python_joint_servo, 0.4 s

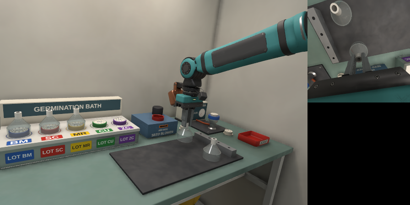R joints -1 3 107 0 70 3, 666 6 104, 0 0 -100, 4 100 0, 17. Base. Camera 139 581 354, 78 -59 -22, -58 -81 9
arm.servo_j([-0.011, 0.045, 1.869, -0.002, 1.227, 0.056])
arm.gripper.move(0.017)
base.move(0.000, 0.000, 0.000)

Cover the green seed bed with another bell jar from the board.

arm.servo_j([-0.139, 0.127, 1.680, -0.001, 1.336, 0.184])
arm.gripper.move(0.013)
